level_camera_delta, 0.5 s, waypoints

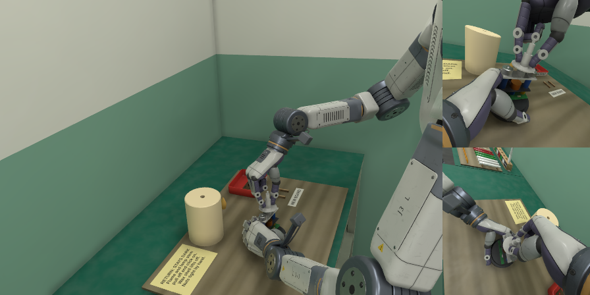R 84 563 840, 9 98 -20, -94 2 -35, 4, tips 15 32 124, 16 58 126, 7 45 63, -10 43 56, -22 42 51. L 98 661 849, 38 50 78, 82 20 -53, 85, tips 15 4 124, 21 -95 125, 5 -98 125, -13 -103 121, -28 -107 100. Base. Camera 696, -3 43 90, 100 6 0

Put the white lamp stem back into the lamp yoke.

R500495500500500500498t500501500i500501500m500500500r500500500l501499501 L500501500500500500497t499498500i500500500m499502501r500501500l500500500 B500501500
